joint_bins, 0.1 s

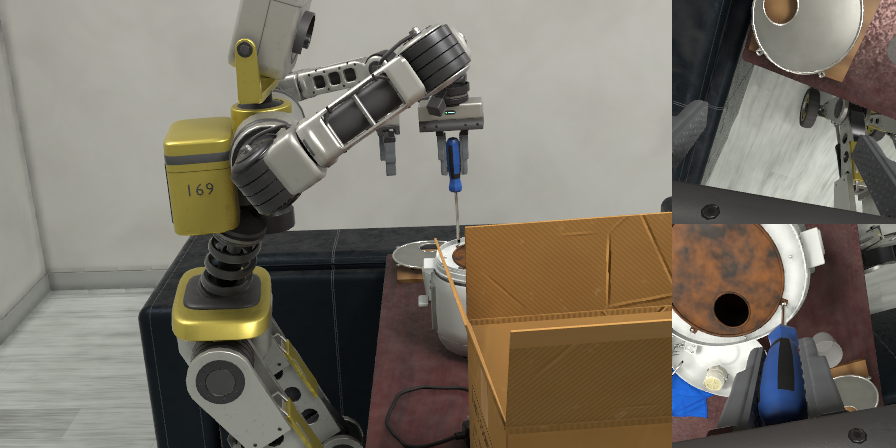R joints 123 8 -103 95 -59 80 3, 372 36 323, 3 0 -100, -98 22 -3, 24. L joints 132 98 -120 128 93 -103 31, 287 391 241, 0 0 -100, 0 -100 0, 110. Torso joints 396. Base. Camera 97 -1621 817, 3 94 -33, 100 -6 -7

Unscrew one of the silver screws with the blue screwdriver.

123 130 133 129 124 132 88 0 128 128 128 128 128 128 128 255 128 128 128 128
